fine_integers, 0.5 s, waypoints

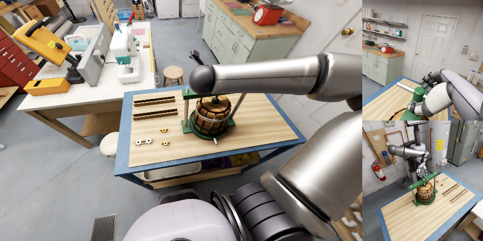R 483 -236 1196, 64 -19 -74, 0 -97 26, 44, tips 13 11 104, 18 68 105, 4 67 105, -10 67 102. Base. Head -10 56. Camera 120 -14 1487, 55 -10 -83, -17 -98 0
48252,-23648,119553,27205,1323,9918,4440,1268,1069,10443,1807,6798,10524,361,6740,10475,-1013,6724,10223,0,0,0,-1736,9732

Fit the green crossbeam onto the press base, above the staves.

48244,-23654,120051,27193,1325,9933,4803,1268,269,10543,1607,7798,10624,361,5340,9575,-1013,5424,9723,-2,0,0,-1752,9731
